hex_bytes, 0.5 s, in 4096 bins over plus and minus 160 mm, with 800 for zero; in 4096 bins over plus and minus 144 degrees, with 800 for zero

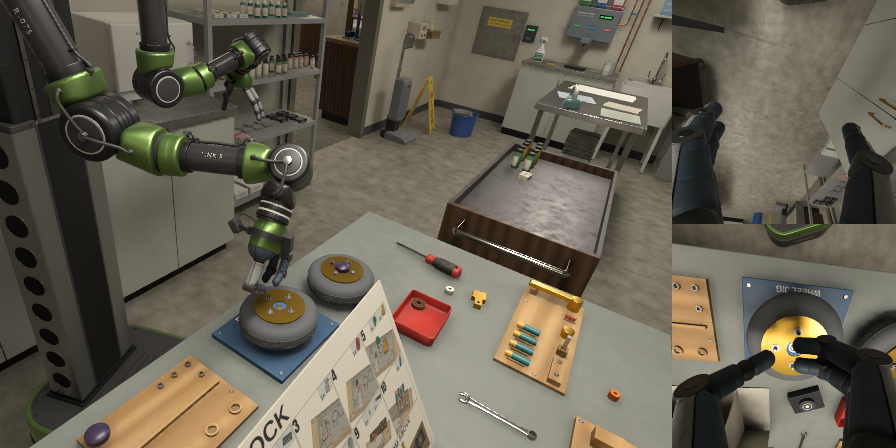R -69 532 646, 0 100 1, 37 -1 93, 17, tips 0 -17 129, 12 17 130, -12 16 130. L -275 455 1492, 7 99 12, -92 1 40, 126, tips 0 75 145, 12 -74 147, -12 -74 147. Base. Camera 648, 6 50 86, 99 -12 0

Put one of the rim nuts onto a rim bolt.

97024C8F97FF8007A3DBB8008008008008008008008008008048037FD800800800000800800800800800800800800800800800800
